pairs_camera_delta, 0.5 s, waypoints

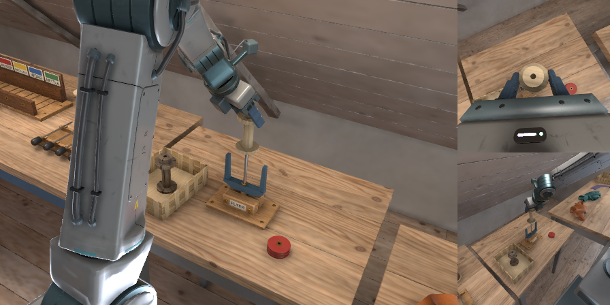R 46 -83 936, 43 47 77, 64 45 -63, 55. Camera 720, 4 -83 -55

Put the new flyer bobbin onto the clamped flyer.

position x=-1 y=+41 z=+27 rotation rx=+0.0 ry=+0.3 rz=+0.0 grip=-10
